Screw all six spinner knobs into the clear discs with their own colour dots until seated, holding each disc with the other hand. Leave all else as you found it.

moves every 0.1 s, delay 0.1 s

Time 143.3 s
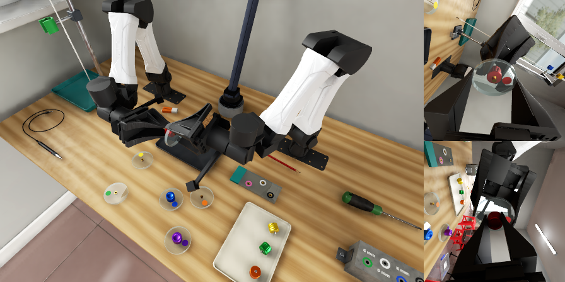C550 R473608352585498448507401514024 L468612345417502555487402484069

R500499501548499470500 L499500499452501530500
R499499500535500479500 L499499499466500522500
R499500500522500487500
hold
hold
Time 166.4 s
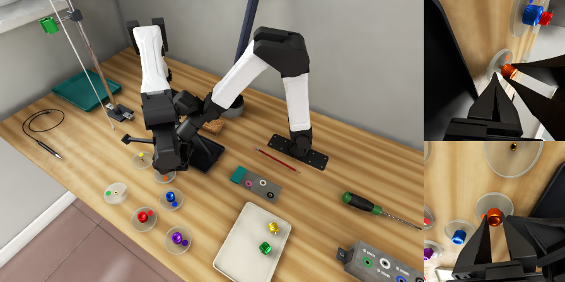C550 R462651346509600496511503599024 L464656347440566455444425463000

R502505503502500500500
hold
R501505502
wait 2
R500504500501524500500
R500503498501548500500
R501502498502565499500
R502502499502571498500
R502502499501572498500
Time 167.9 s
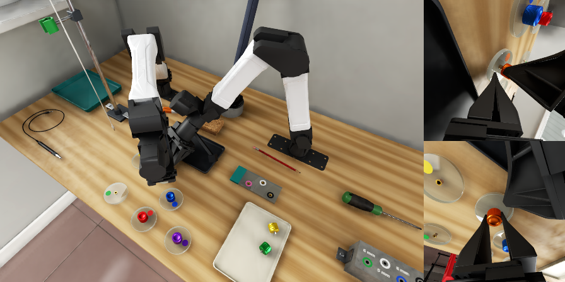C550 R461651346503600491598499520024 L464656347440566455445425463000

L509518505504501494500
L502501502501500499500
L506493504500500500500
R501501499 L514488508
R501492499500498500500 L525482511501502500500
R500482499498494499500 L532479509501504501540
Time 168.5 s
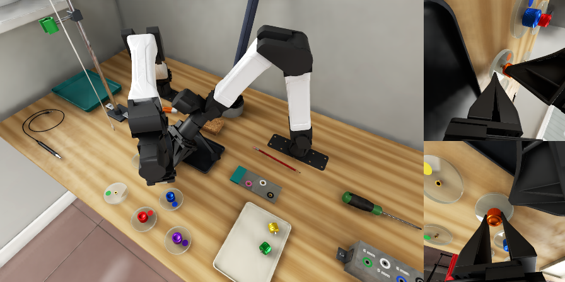C550 R462650345503600491598499520024 L469653349441567455444426464000

R503471500489482493500 L538482501501506501540
R509462503478470487500 L540487493504506502540
R511459504469463484500 L538489488516501507540
R509461503463462486500 L531486484530493515540
R508467501459461489500 L518482485543485521540
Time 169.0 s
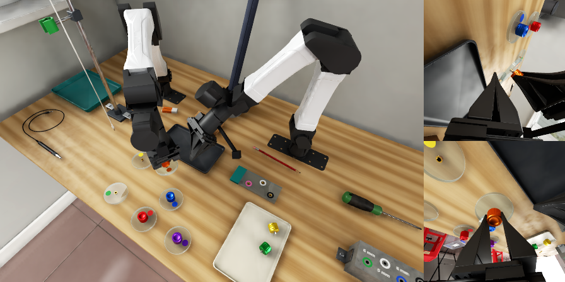C550 R464639346524593471585495553024 L482647347434567465447426458000

R508471503456461494500 L507482490550480523540
R509473503454462498500 L500484492553478521540
R509472504451464501500 L499486493555478518527
R508470504448465505500 L496482492557479518500
R507467505445466508500 L493478492558481518500
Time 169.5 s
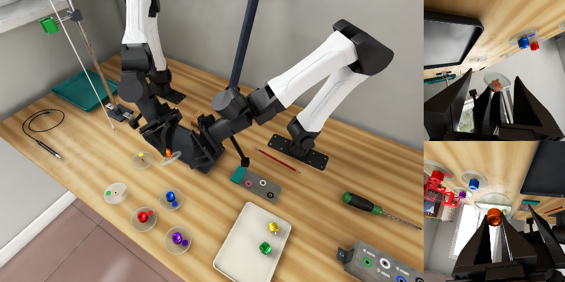C550 R467627347555560442545538581024 L484640343420559492488471405075

R507466505443468512500 L492474490559483517500
R507466506441470514500 L491473489559486515500
R508467506439472516500 L492475488561489512500
R508468506439475518500 L493476488562493509500
R507469507442479518500 L493476487563497506500
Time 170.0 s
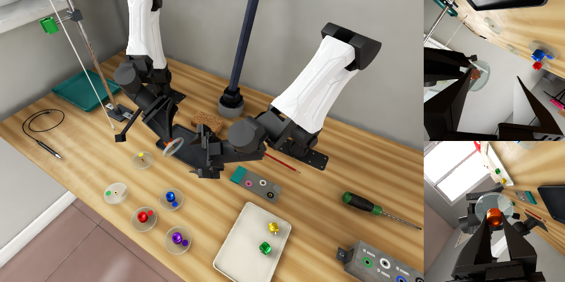C550 R470615349578516440498597524024 L480629339407533518508565424075

R506473507449482516500 L493475486563500503500
R504480507461487513500 L493475486562504498500
R502486505472491509500 L494475486560508494500
R501491503483495506500 L493475488557512489500
L490478491552514486500
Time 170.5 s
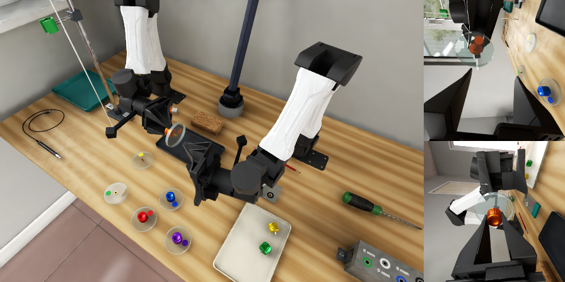C550 R472607352587501451482594470024 L477618333410507543511599506075

L481486501537512487500
L475494509521507491500
L476498515
L482500513
hold
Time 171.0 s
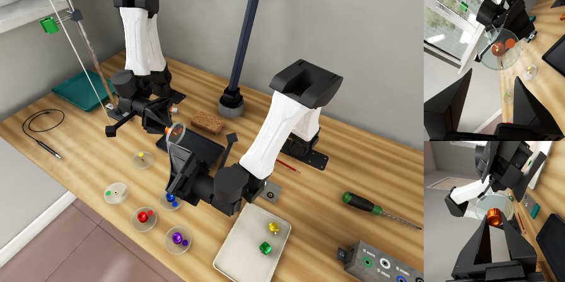C550 R472607352587501451481593468024 L468614336416501554525590537075

L495501502500500500500
hold
hold
hold
L496500505
L494499509500499500500
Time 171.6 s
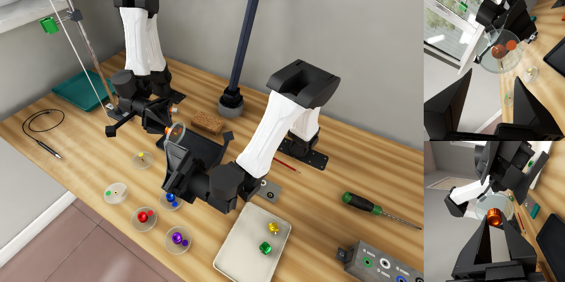C550 R472607352587501451481593468024 L467614337416501554525590536075

L496496516
L501493520
L505491521
L506491518
L506493513
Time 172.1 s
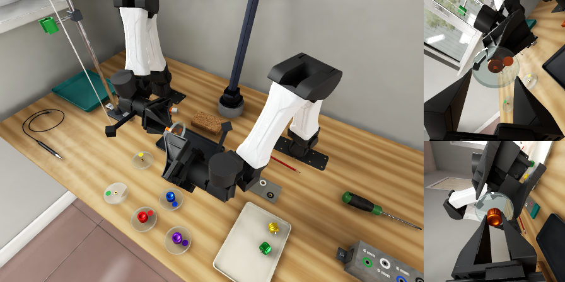C550 R472607352587501451481593468024 L467612344415502553525590537075

L504495509500499500500
L503497505
hold
hold
hold
L500499502500500500487
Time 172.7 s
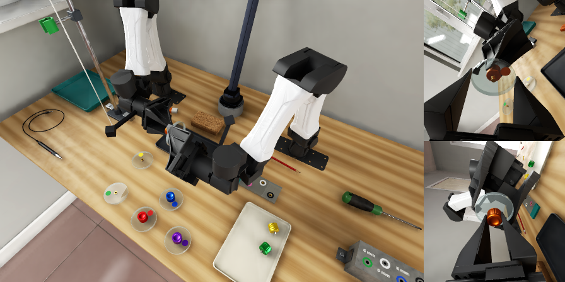C550 R472607352587501451481593468024 L469611346415502552524590537075

hold
L500499501
hold
hold
L500499502500500500492
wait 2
R500493499517499487506 L500496500479500513500
R500490498537498474500 L501493499459501527500
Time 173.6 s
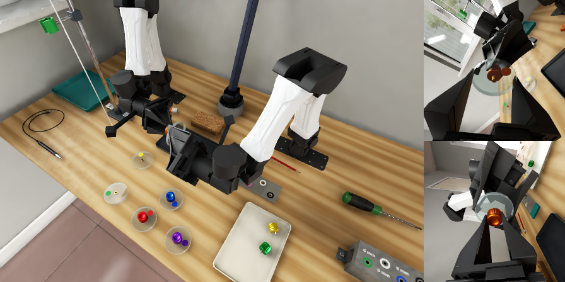C550 R472607352588501452482594470024 L469611346415502552523590536069

R498490497552499465500 L500493500444501536500
R499493498557498462500 L499496502439502539500
R500497498559498461500 L501499501438501539500
R500499498560498461500 L502502501438502539500
R500499498560498461500 L502502501438502539500
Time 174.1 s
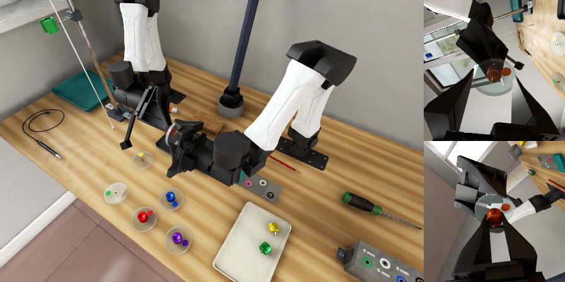C550 R472606351587493451537575555024 L469611346415501552469580448069

R500500499560498461500 L501503501439501538500
R500500500561498460500 L501503501439501538500
R500500500561497460500 L500503500439502538500
R500499500561498460500 L500502499438502539500
R500499500561498460500 L499501498438501539500
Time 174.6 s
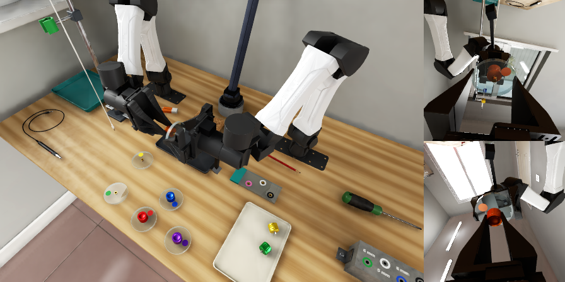C550 R471608350583491445552475582024 L469612345416501554447483417069

R501498501561498460500 L499500499438501539500
R500498501560497460500 L499500499438501539500
R501499502561497460500 L499501498438501539500
R502500503562497460500 L499502498438501539500
R502499503561497461500 L499500497439501539500
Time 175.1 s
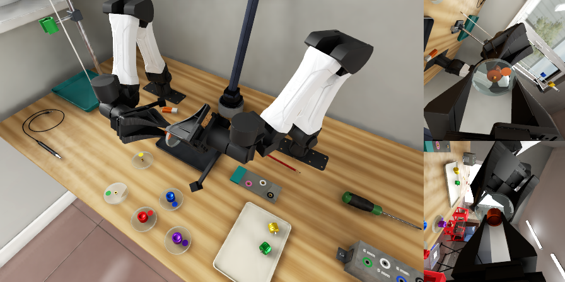C550 R472608351581496442509402519024 L469613345416503555482404477069

R501498503554498465516 L499499497446500535500
R500495503520498487500 L498496499479499514500
R500493502480498511500 L498493500517498490500
R502495501453497529500 L499493499545498473500
R502497500441497537500 L500493500556498466500
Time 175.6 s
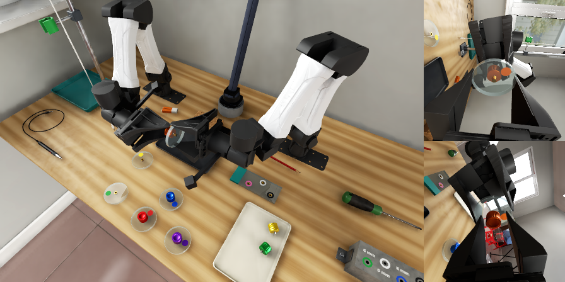C550 R472607352582497443493400495040 L469613345416503554496400500069

R502498499437498541500 L500495500560499463500
R500500498437499541500 L500497502561499462500
R500501498437501541500 L500496501561498462500
R500502498437502541500 L500494500561498463500
R499501498437502540500 L500494500561498463500
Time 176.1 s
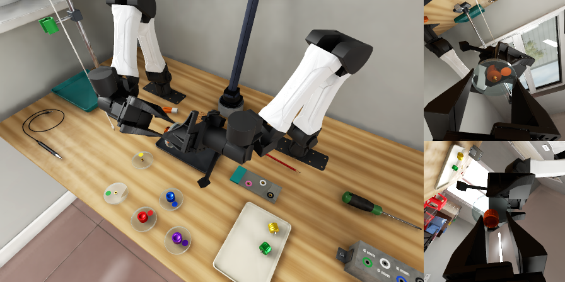C550 R473608351585497447547458578040 L469613345416502553449465421069

R498500498438502540500 L500495500561499462500
R498498498438502539500 L500494500561499463500
R499497499437503539500 L499494500561499463500
R500497500437503539500 L499494500561498463500
R500498500438502539500 L499495499560499462500
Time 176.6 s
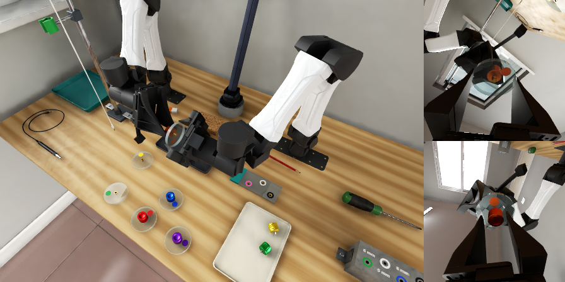C550 R472607350585497447543563565040 L469612346415501552462568437069

R500498500438502540500 L499496499561499462500
R500497501438502539500 L499497499561498462500
R501498502438502539500 L499497500561498462500
R501499502445502535480 L499497499555498466500
R500497501478501513500 L500496497520499488500
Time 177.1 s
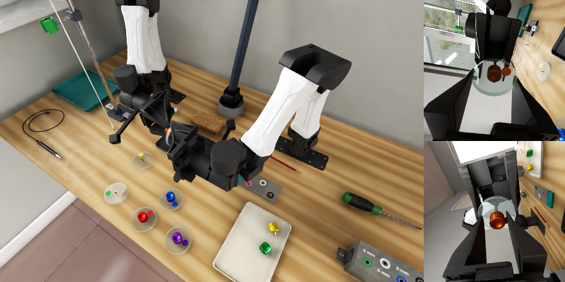C550 R472606351585497447492598482038 L468611346415503552516596521069

R501495499517499488500 L500494497480500514500
R501497499544498471500 L500496500452501531500
R500497499555498464500 L500497501441501538500
R501497499559497462495 L501498500438501540500
R502499499560497462500 L501501499437501540500
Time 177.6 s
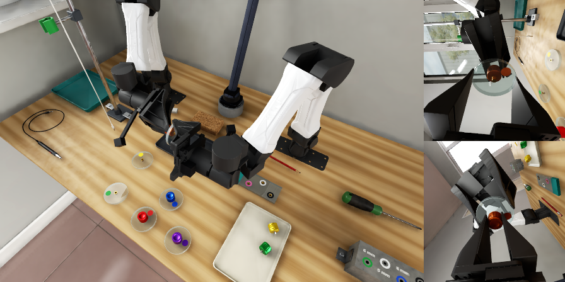C550 R471607350585497447526589536024 L469611346415501552481592466069

R502499500560497462500 L500502500437501539500
R502500502560497462500 L500503501438502539500
R502499502560497462500 L500503500438502538500
R502499502560497462500 L499504499438501538500
R502497503560497462500 L499502500438501538500
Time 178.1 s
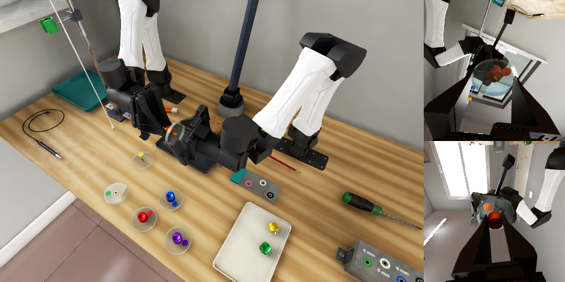C550 R472608350585498447553502585024 L469612346415500553447504415069

R502497503560497461500 L499501500439501538500
R502496503560497461500 L499501500438501538500
R502496503560497461500 L499501499438502538500
R502496503560498462500 L499501499438502538500
R502497504561498462500 L499500499438502539500
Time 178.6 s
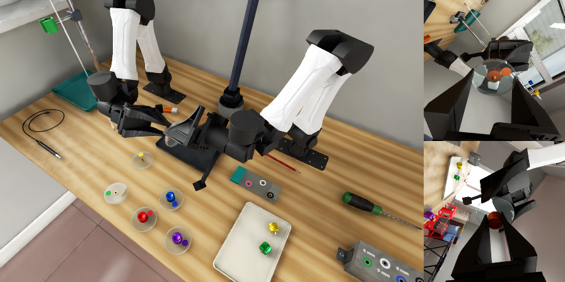C550 R472609352585497447528417549024 L469613345416502554466420451069

R502497503561498462500 L499500498438501539500
R501498502555498465516 L499500498445501535500
R498497500520499487500 L499497499479500514500
R497495499480500512500 L498494500517499490500
R500497499452501530500 L499494499544498473500
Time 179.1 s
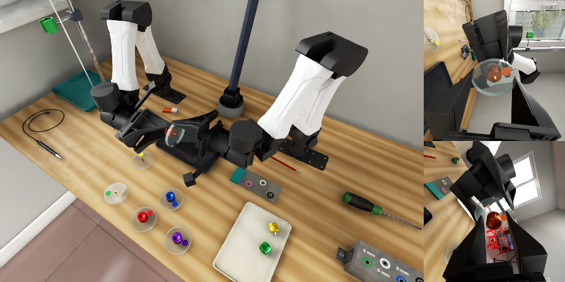C550 R473607353585497447493400493040 L468613345416504554501400508069

R500498498441502537500 L500494499556498466500
R499501498438502539500 L500495500560498463500
R499502498437502539500 L500496501561498462500
R500502498438502539500 L500496500561498462500
R501501498438502539500 L501495500560498463500
